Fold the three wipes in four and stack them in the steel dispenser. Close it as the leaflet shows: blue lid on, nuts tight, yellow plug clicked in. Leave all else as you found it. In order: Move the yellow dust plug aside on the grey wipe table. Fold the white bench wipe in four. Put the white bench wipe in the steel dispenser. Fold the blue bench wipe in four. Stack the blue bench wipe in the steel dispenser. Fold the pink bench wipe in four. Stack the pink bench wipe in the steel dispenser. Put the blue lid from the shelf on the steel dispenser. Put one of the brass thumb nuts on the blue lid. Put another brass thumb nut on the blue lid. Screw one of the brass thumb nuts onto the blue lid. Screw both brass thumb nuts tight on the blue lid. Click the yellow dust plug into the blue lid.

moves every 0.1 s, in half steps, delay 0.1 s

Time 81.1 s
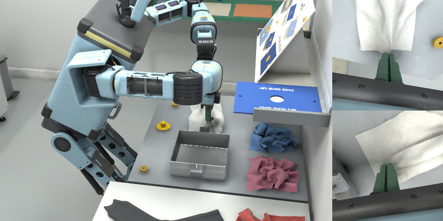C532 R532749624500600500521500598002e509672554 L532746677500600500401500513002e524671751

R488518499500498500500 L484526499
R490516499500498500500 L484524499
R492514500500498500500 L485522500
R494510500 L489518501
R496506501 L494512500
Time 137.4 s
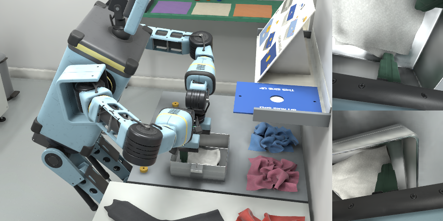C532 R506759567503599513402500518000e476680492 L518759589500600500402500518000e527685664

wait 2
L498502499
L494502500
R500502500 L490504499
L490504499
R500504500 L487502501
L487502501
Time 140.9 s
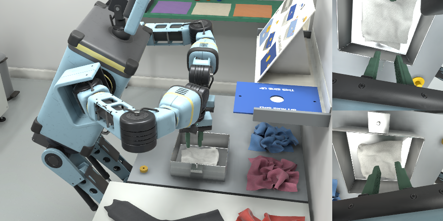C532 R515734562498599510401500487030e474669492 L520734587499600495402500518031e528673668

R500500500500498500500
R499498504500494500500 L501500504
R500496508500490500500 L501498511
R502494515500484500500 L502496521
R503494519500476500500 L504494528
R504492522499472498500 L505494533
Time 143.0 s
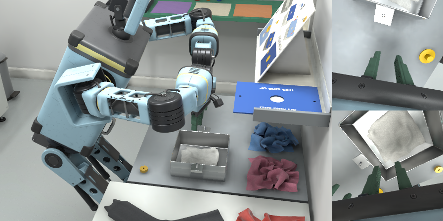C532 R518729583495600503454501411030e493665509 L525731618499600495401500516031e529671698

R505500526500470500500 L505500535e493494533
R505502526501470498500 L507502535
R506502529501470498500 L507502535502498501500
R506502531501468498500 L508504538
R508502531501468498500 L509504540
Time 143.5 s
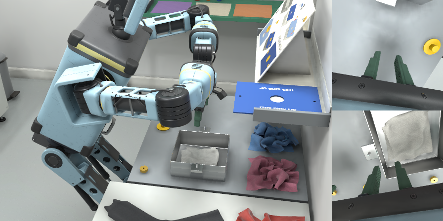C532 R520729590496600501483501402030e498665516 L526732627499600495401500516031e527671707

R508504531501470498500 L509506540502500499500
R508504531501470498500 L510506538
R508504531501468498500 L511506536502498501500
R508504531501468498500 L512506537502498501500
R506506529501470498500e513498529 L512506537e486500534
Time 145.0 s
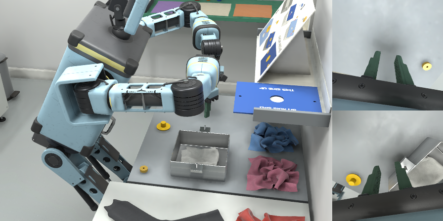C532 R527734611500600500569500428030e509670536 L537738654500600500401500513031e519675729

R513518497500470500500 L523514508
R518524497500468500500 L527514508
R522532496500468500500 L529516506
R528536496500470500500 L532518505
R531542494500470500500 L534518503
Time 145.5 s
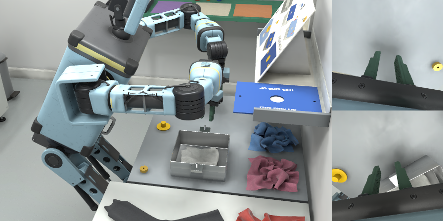C532 R531740611500600500586500449030e510674537 L544742656500600500401500513031e519677729

R531546492501468498500 L535518502
R532546490501470498500 L534518499
R530540490500474500500 L530516498e509502484
R524532490500480500500 L523512498
R514520494500488500500 L516508501
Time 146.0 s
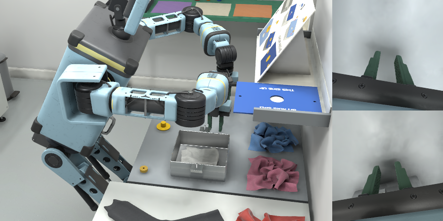C532 R540753608500600500597500476030e510683538 L553747656500600500401500513031e521679725

R507510498500494500500
hold
L501500498
hold
hold
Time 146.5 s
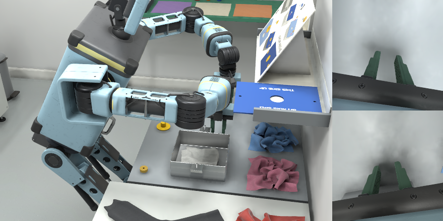C532 R541755608500600500598500481030e510683538 L555748656500600500401500513031e521680725

Re497520495
Re495546495
Re492558492
Re491562495
Re489564501
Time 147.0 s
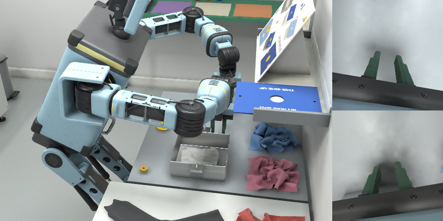C532 R541754608500600500598500480030e509691537 L555748656500600500401500513031e521680725

Re488562505
R501502498e485560508
Re485558510
Re485554515
hold
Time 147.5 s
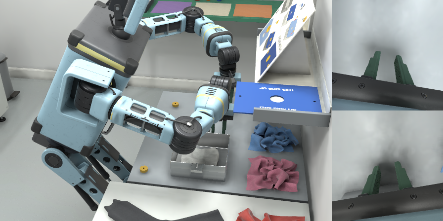C532 R541754608500600501598500480030e506708539 L555748656500600500401500513031e521679725

hold
hold
hold
R505500495
R513502491
R523504484
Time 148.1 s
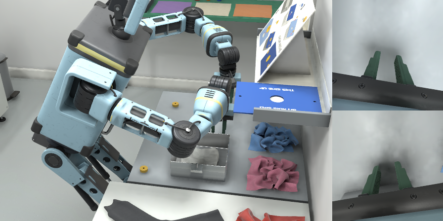C532 R542755607500600500598500481030e505712540 L555748656500600500401500513031e521680725

R533504478
R539504474
R541504472
R541504472
R536504475
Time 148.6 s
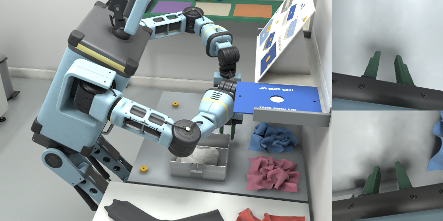C532 R551756601500600500598500480030e505710539 L555748656500600500401500513031e521680725

R526502482498502499500
R518502488
hold
R502500499
hold
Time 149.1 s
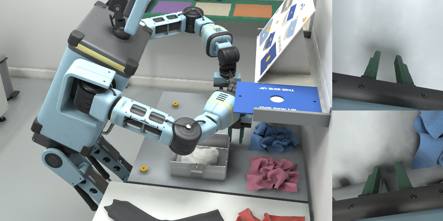C532 R557756597500600500598500480030e506708539 L555748656500600500401500513031e521680725

hold
R505500495
R513500489
R525500484
R535500481502498501500
R541500480
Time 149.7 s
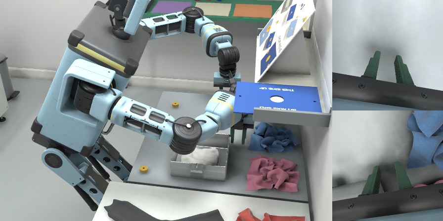C532 R561756594500600500598500480030e507707540 L555748656500600500401500513031e521680725

R545502481
R546502486
R541502489
R531504494
R522502496
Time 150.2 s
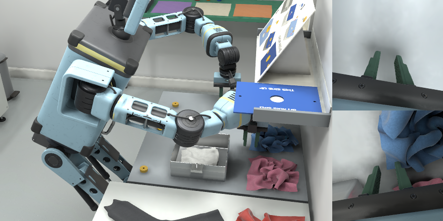C532 R572757590500600500598501480030e509704545 L555748656500600500401500513031e521680725

R511500497
hold
hold
hold
R500504500
R500506500
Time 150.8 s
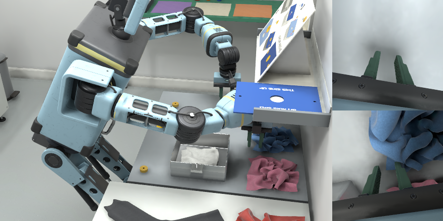C532 R575757590500600500598500480030e510703548 L555748656500600500401500513031e521680725

R499506502
R499506502
R500506500
R500506500
R500506500
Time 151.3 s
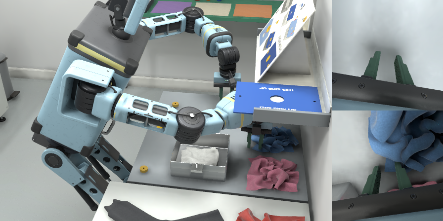C532 R575759590500600500598500480030e509704548 L555748656500600500401500513031e521680725

R500508500
R500508500
R500506500
R500500500
hold
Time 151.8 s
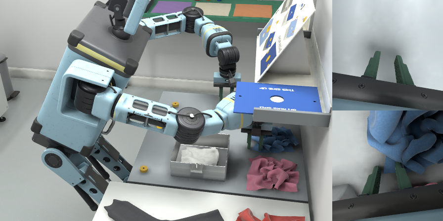C532 R575760590500600500598500480030e509704548 L555748656500600500401500513031e521680725

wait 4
R500502500
R500504500
R500506500
hold
R500508500500500500492
hold
hold
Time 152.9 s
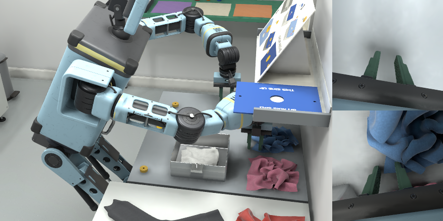C532 R575760590501600500598499480023e509704548 L555748656500600500401500513031e521680725

R498506499
hold
R498508499499500502497
R498508499499500502509
hold
R498508499502500501490
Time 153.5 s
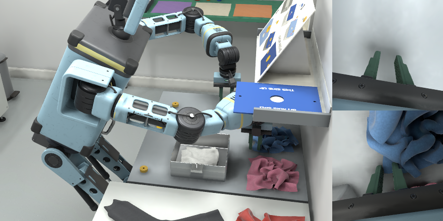C532 R575760590501600500598499480021e509704548 L555748656500600500401500513031e521680725

hold
hold
hold
R498506499499500502494
R500506500499500502494
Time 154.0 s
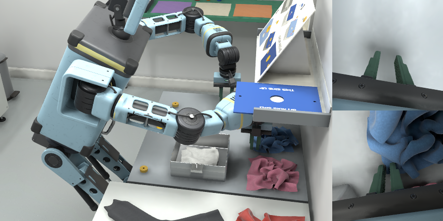C532 R575760590501600501598499481011e509704548 L555748656500600500401500513031e521680725

R501508498
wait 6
R501506498
hold
hold
R501508498
hold
hold
hold
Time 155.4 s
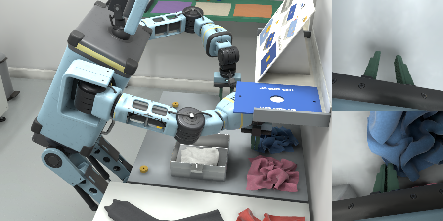C532 R575760590500600500598500481002e509704548 L555748656500600500401500513031e521680725

hold
hold
hold
R498506499
hold
R501508498
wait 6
R501506498
hold
hold
R498508499
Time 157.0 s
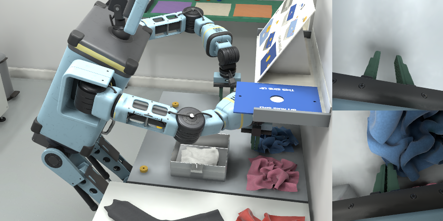C532 R575760590500600500598500481002e509704548 L555748656500600500401500513031e521680725

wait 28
R501506498
hold
R500504500
hold
hold
hold
R493502502500502500500
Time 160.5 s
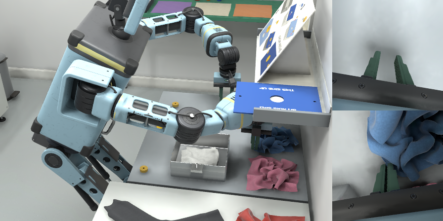C532 R575760590500600500598500481002e509704548 L555748656500600500401500513031e521680725

R484498506500506500500
R476494512500508500500
R468490518499510502500
R462492525499514502500
R461494528500514500500
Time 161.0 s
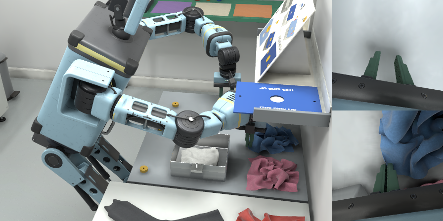C532 R567758594500600500596500472002e508706544 L555748656500600500401500513031e521680725

R460496530500514500500
R460494532500516500500
R460494532500516500500
R460492530500514500500
R461492528500514500500
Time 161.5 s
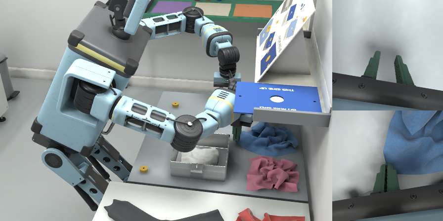C532 R558757602500600500592500460002e507708543 L555748656500600500401500513031e521680725

R460490530500516500500
R460488530499516502500
R460488530499514502500
R463488527500514500500e501500504
R466488524500514500500e504488499
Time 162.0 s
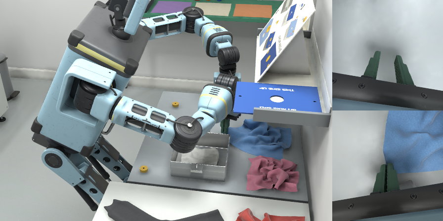C532 R546754611500600500584499446002e507710545 L555748656500600500401500513031e521680725

R474490518502510501500e504488499
R482494512502506501500
hold
hold
R500500500499500502500
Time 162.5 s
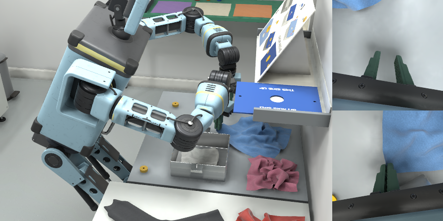C532 R542752613500600500581500442002e507709544 L555748656500600500401500513031e521680725

hold
hold
hold
R498500501 L500500500500502500500
R495500505500502500500 L501500502500506500500
R490500507 L503500505500510500500
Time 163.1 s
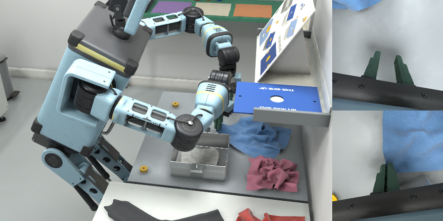C532 R541752613500600500581500441002e507709545 L555748656500600500401500514031e521680725

R487498511500502500500e504490501 L504498507500514500500
R484498512501504498500e504484499 L504498507500516500500
R484498512500506500500e504488501 L504498507500518500500
R482500512500504500500e503496503 L504500507500518500500
R482500512500504500500 L506500508500518500500
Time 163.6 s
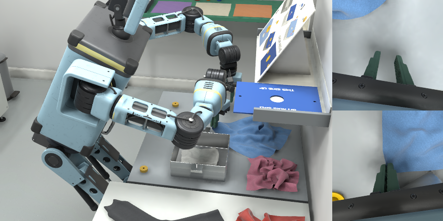C532 R537752616500600500579500438002e508707545 L556747658500600500404500528031e521679726

R484498512500504500500 L506498508500518500500
R482498512500504500500 L505498505500518500500
R482500512500504500500 L504500507500518500500
R482500512500504500500 L504500507500518500500
R482500514500504500500 L506500508500518500500
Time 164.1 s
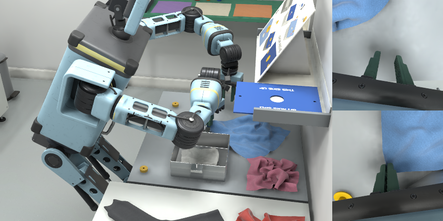C532 R532751620500600500576500435002e508708547 L557747660500600500411500546031e520680727

R482500512500506500500e503490505 L506500508500518500500
R484500512e505484504 L504500507500518500500
R484500512500504500500e505486505 L505500505500518500500
R482502512500506500500 L504500507500518500500
R482500512500506500500 L504498507500516500500
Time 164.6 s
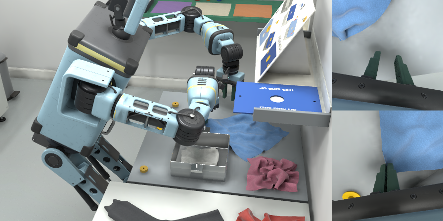C532 R528751623501600500573499432002e509705548 L559747662500600500420500559031e520680728

R482500512500504500500 L504500507500516500500
R482500512500504500500 L504498507500518500500
R482502512500506500500 L506498508500518500500
R482502512500506500500 L506498508500518500500
R485500510500504500500 L504500507500518500500
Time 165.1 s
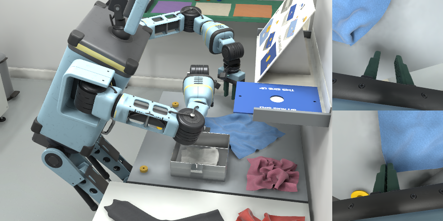C532 R522752626501600500569499428002e509707551 L560747664500600500432500573031e519680729

R485500510500504500500 L505500505500516500500
R490500507 L503500503500510500500
R493500504500502500500 L501500502500506500500
L499500502500504500500
hold
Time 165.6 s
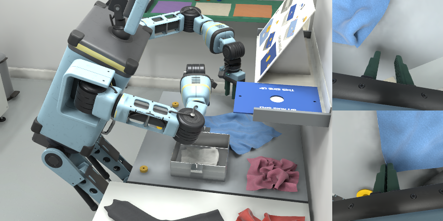C532 R520752628501600500568499426002e509707552 L561747665500600500439500579031e519680729

hold
hold
L501500498500502500500e504492495
L502500494500506500500
R500500500 L505502491500512500500
L505502489500516500500
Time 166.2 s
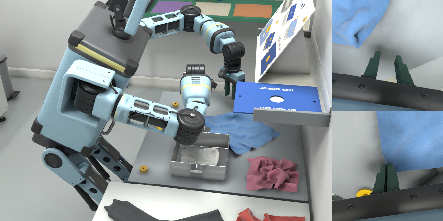C532 R520752628501600500568499426002e509708552 L561747665500600500441500581031e519679729

L504506487500518500500
L505506483500518500500
L507508483500520500500
L507508483498520499500
L505510483498520499500
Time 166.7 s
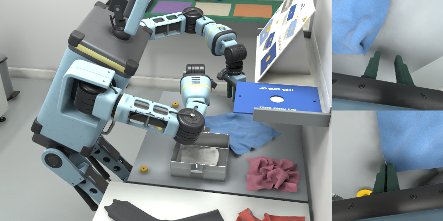C532 R520752628501600500568499426002e509708552 L563748660500600500457500590031e521681724

L507510481500518500500
L507510481500518500500
L507510481500520500500
L507512481500520500500
L507514481500520500500
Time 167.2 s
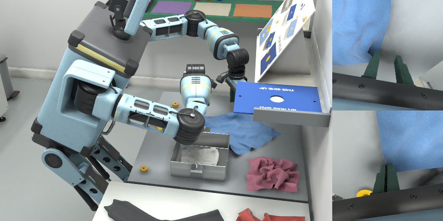C532 R520752628501600500568499426002e509708552 L564751655500600500475500597031e524683719

L507516481500518500500
L507514481500516500500
L506510485500512500500e504498485
L503508490498508499500
hold
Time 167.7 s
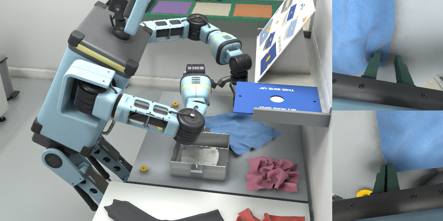C532 R520752628501600500568499426002e509707552 L566755651499600500489500599031e525684715

hold
hold
hold
L500502500
L500506500
L500508500
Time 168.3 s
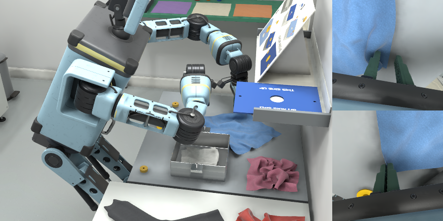C532 R520752628501600500568499426002e509707552 L566756650500600499490501600031e525685715

L500508500
L498506499
L498506499
L499506502
L499506502
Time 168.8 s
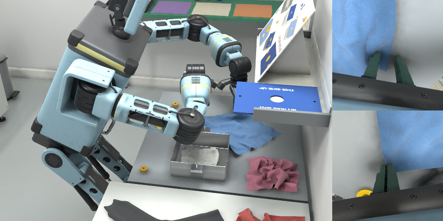C532 R520752628501600500568499426002e509707552 L566757650500600499490501600031e525685715

L500506500
L498508499
L498508499
L500506500
L500506500
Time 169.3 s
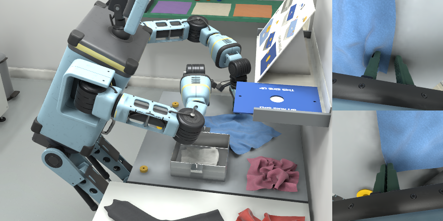C532 R520752628501600500568499426002e509707552 L566759650500600499490501600031e525686715

L498506499
L498504499
L500502500
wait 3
L500504500
L500506500
hold
L499506502502500501492
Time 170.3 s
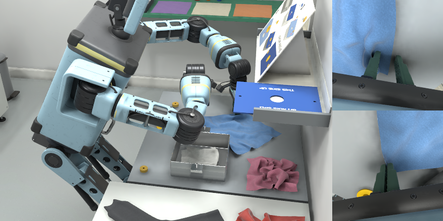C532 R520752628501600500568499426002e509707552 L566760650500600499490501600030e525687715

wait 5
L499508502
hold
L499506502
hold
hold
L499508502
hold
L499506502
hold
hold
L499508502
hold
L499506502
hold
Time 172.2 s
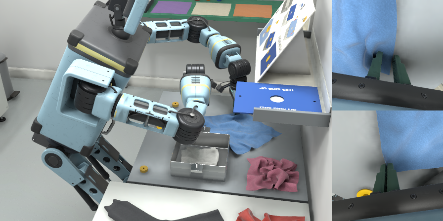C532 R520752628501600500568499426002e509707552 L566760650500600499490501600022e525687714

hold
L499508502
hold
L499506502
hold
hold
L499508502
hold
L499506502
hold
hold
L499508502
hold
hold
L499506502
hold
hold
L499508502
hold
L499506502
hold
hold
L499508502
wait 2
L499506502
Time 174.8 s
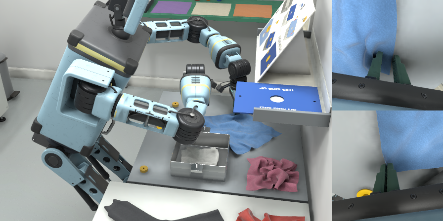C532 R520752628501600500568499426002e509707552 L566760650500600499490501600022e525687714

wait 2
L499508502
hold
L499506502500500500490
hold
L499508502502500501500
L499508502502500501497
hold
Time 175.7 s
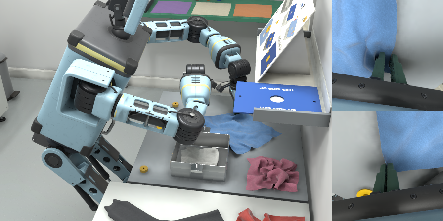C532 R520752628501600500568499426002e509707552 L566760650500600499490501600010e525687715

hold
L499506502502500501495
L499506502502500501495
hold
hold
hold
L499508502
hold
hold
L499506502
hold
hold
hold
L499508502
hold
hold
L499506502
hold
hold
hold
L499508502
hold
hold
L499506502
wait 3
L499508502
hold
hold
L499506502
hold
hold
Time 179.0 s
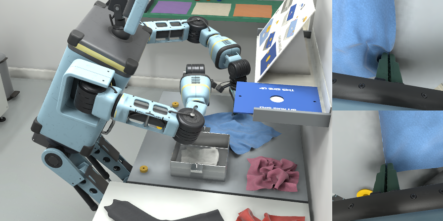C532 R520752628501600500568499426002e509707552 L566760650500600500490500600002e525687714

hold
L499508502
hold
hold
L499506502
hold
hold
hold
L499508502
hold
hold
L499506502
hold
hold
hold
L499508502
hold
hold
L499506502
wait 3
R500500500 L498504506500496500500
R498500499 L495502511500490500500
R496498499499500502500 L491496516500484500500
R495496496 L486490519502478501500
R495494496e502490492 L484484520502474501500
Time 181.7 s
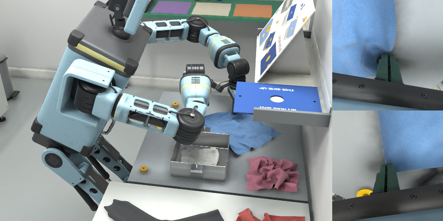C532 R519751628500600500568500426002e509707552 L564760652500600500484500599002e524687717

R493492496e505482491 L482480520500472500500
R493490496500498500500e507480491 L481478522499472502500
R491490495e505480491 L479478521499474502500
R491486495499496502500 L476476520500474500500
R491484495501494502500 L474472520500472500500
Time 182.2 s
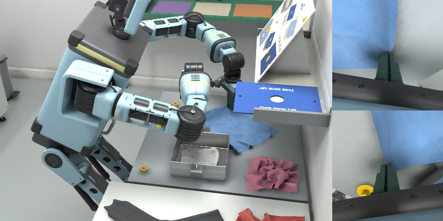C532 R517749627500600500569500427002e510702550 L559754658500600500457500590002e521684726

R491482495502492501500 L471472521502472501500
R491478495500490500500 L469470520502474501500
R489474495500488500500e507468496 L467470520500476500500
R489470495500488500500e508454492 L465468521499476502500e481480530
R491468495500486500500e505462495 L465466519499476502500
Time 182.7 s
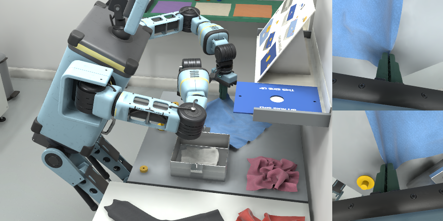C532 R514743625500600500575501434002e511696548 L550746664500600500436500577002e516680734

R491468495500486500500 L466464517500476500500
R491468495499486502500 L467466515502478501500
R491468495500486500500 L469466514502478501500
R491468495500484500500e503466497 L470464510500480500500
R493468496500484500500e503452497 L468464510500480500500
